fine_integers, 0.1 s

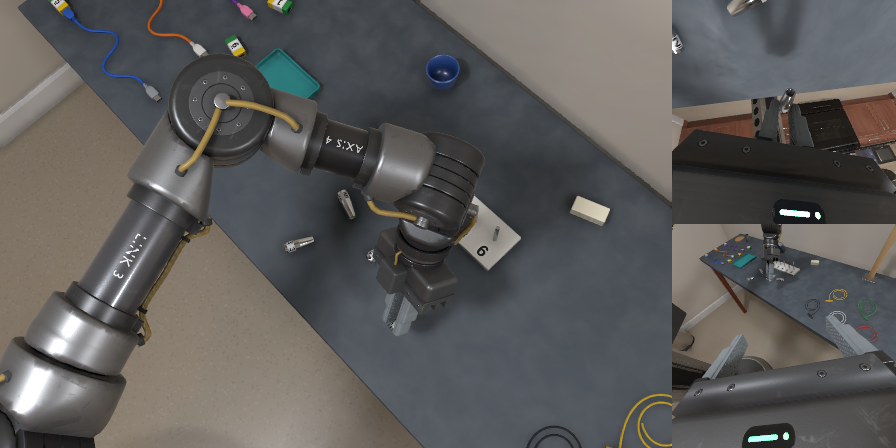R 497 -35 323, -4 86 -50, 100 8 5, 110. L 402 466 82, -25 -51 -82, 57 -76 30, 15. Camera 444 253 1038, -13 34 -93, 99 5 -12
49727,-3514,32298,-15014,-16665,-9154,11000,40220,46573,8217,25398,7297,-5511,1481

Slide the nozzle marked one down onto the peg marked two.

49733,-3513,32293,-15019,-16667,-9158,11000,40284,49003,8815,24972,7530,-3412,907
